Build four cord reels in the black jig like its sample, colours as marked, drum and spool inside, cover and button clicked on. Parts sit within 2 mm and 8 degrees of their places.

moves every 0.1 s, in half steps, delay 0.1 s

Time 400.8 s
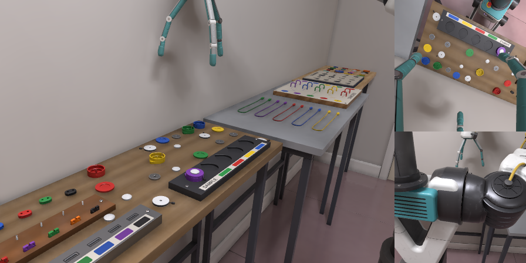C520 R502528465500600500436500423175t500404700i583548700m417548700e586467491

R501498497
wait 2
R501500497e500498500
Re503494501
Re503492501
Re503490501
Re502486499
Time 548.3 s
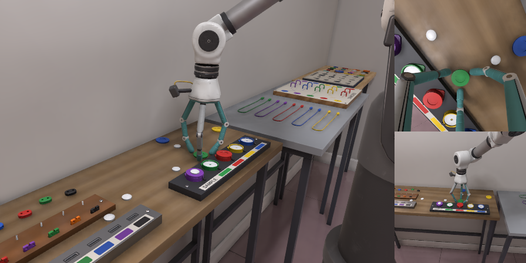C520 R507590452500600500513500599044t500473699i524514699m475514699e577461457

Rt500505500i496498500m503498500
Ri497498500m503498500
Rt500505500i497497500m503498500
Rt500503499i497497499
Rt500509497i490493497m510494497
Rt500514495i482490494m518490494
Rt500514496i481489494m519489494
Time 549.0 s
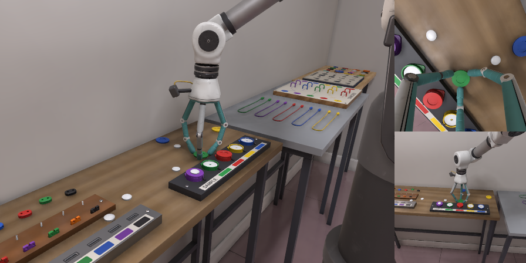C520 R507590452500600500513500599035t500478699i521512699m478513699e577461457

Ri482490494
R502500496t500505499i490495498m510495498
R503494498t500507498i489494497m511494497
R503486498t500508498i488493496m512493496
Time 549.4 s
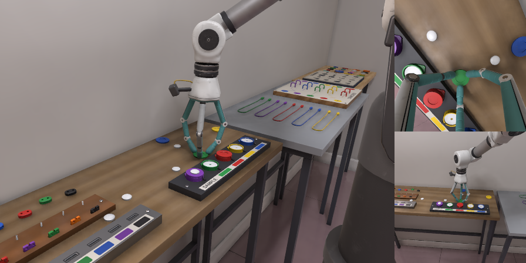C520 R507589452500600500513500599027t500482698i518510698m481510698e577461457

R502474496t500509497i486492495m514492495
R500458496
R502446482
R509438459
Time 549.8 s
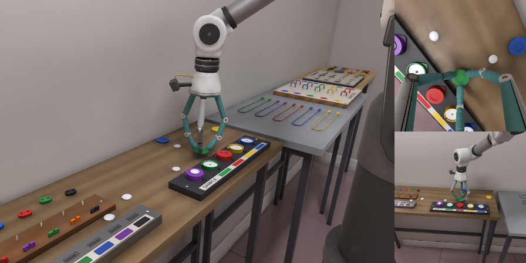C520 R507585452500600500513500599027t500482698i518510698m481510698e578460457

R515444431
R521462408
R523484399
R521498400e493500500
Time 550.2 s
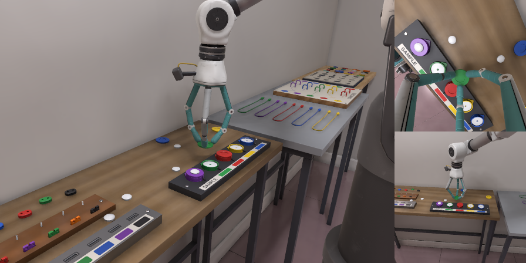C520 R509577441499600500513500599027t500482697i517510698m481510698e582456458

R517508420
R511514450
R505514475
hold
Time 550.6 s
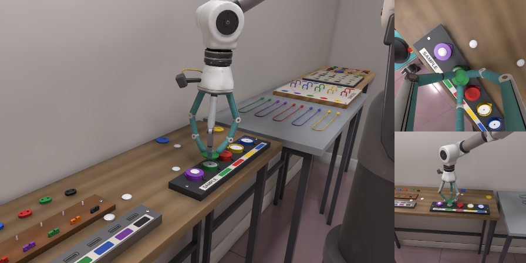C520 R512579430500600500513500599027t500482697i517510698m481510698e581456458

hold
hold
hold
R500506496
R500514496
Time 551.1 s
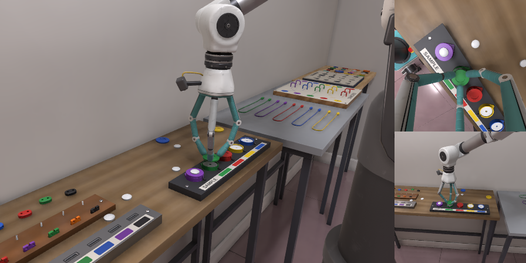C520 R512580429500600500513500599027t500482697i517510698m481510698e580457458

R500518496
R501516497
R501514497
R501514497
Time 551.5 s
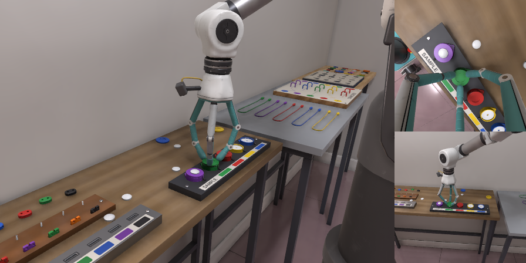C520 R512583429500600500513500599027t500482697i518510698m481510698e579458457

R501516497
R501522497
R502528499
R502532499
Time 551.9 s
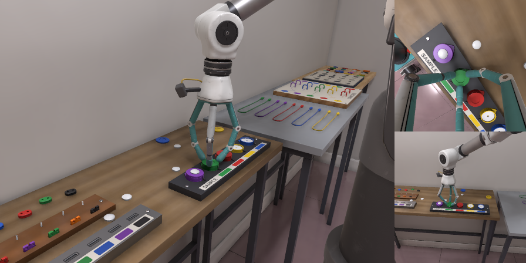C520 R512583429500600500513500599027t500483697i517510697m480510697e578459457

hold
hold
hold
R502522499t500507499i487492497m514493497
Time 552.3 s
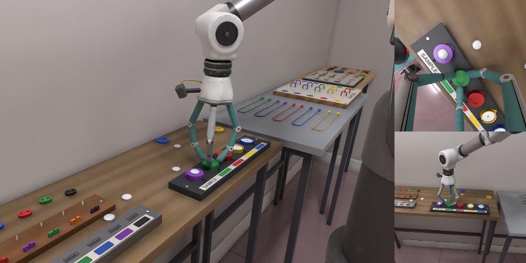C520 R512583429499600500513500599027t500483696i517511697m480511697e578459457

R502514499t500499501i496497500m506497500
R502506499t500490503i505502502m498502502
R502500499t500487503i508504503m495504503
R503496498t500486503i509505503m493506503
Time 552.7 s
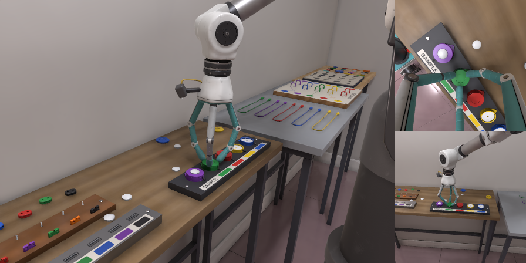C520 R512583429500600500513500599028t500482697i518510697m480510697e578459457

R502492496t500489502i507504502m493506503
R502488496t500499500i502501500m493506503
R501482497i499500500m498502501
R502472506t500502500m501499500
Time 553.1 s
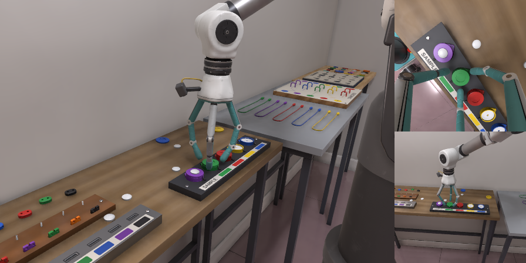C520 R512582429500600500513500599050t500469700i527515700m472517700e579459457

R503466519t500501500m502498499
R507468551m502498499
R511476583
R514486610
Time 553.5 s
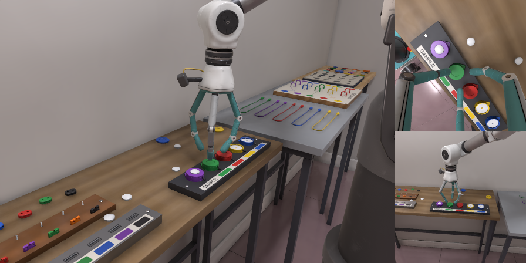C520 R513578434500600500513500599047t500470699i525515700m474515700e582457458

R518492624
R519496628e529488498
R518498631
R517496632
